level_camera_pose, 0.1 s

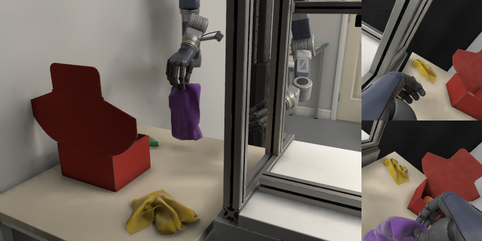R 2 316 1228, -5 99 -9, -51 -10 -85, 3, tips 15 40 122, 21 58 124, 4 59 124, -13 55 122, -28 57 109. L 203 403 1132, -92 38 9, 9 0 100, 50, tips 15 -14 124, 21 -79 125, 4 -79 125, -13 -80 122, -28 -81 110. Base. Camera 549, -1 34 94, 100 3 0
R500579557495599491449490415003t500500500i500500500m500500500r500500500l500500500 L551601533408538509509500600050t500500500i500500500m500500500r500500500l500500500 B500500500

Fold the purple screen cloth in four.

R501582560496600492449491414001t500501500i500499500m500500501l500501500
